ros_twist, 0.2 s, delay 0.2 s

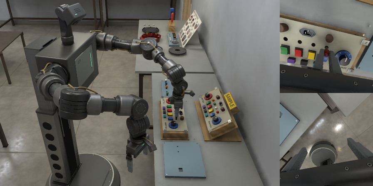R 535 -404 179, 0 0 -100, -32 -95 0, 110. L 646 91 92, 0 0 -100, 21 -98 0, 14. Camera 738 -1207 1069, -20 82 -54, 97 24 0

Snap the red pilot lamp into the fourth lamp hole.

right_twist: {linear: {x: 0.000, y: 0.000, z: 0.000}, angular: {x: 0.00, y: 0.00, z: 0.00}}
right_gripper: {position: 0.110}
left_twist: {linear: {x: 0.001, y: 0.000, z: -0.016}, angular: {x: 0.00, y: 0.00, z: 0.00}}
left_gripper: {position: 0.000}
